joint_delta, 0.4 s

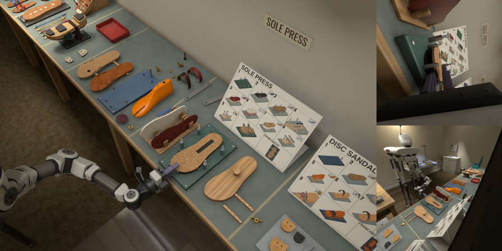R joints -35 49 100 112 37 -78 8, 803 -223 885, 100 -1 -6, 6 0 100, 14. Torso joints 639. Base. Camera 415 -735 2043, 40 44 -80, 73 -68 -1

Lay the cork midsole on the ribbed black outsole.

R475494540554515462510500 B500500500
